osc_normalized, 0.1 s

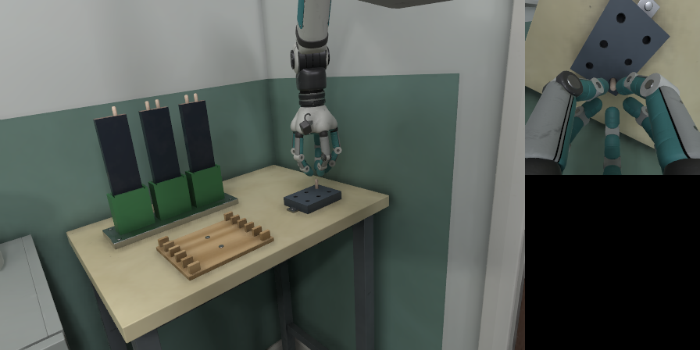R 417 -517 72, 0 0 -100, 76 -65 0, 25, tips 0 -21 146, 19 -6 147, 12 17 146, -12 17 147, -20 -6 147. Base. Camera 86 246 337, 51 -80 -31, -86 -50 -10

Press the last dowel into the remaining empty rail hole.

[0.000, 0.000, -0.044, 0.000, 0.000, 0.000, 0.79, 0.000, 0.013, 0.000, -0.013, 0.006, 0.000, -0.006, -0.006, 0.000, 0.006, -0.006, 0.000, 0.013, 0.000, 0.000, 0.000, 0.000, 0.000]
